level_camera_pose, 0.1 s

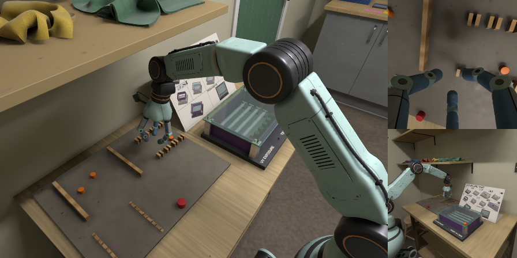R -130 582 619, -21 97 -11, 83 24 50, 36, tips 0 -26 147, 22 13 147, -23 13 147. Base. Camera 690, 1 66 75, 100 -2 0
R468645405479597489583524550036t500500500i500500500m500500500 B500500500

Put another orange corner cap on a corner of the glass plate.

R456648399477597488584525548036t500500501
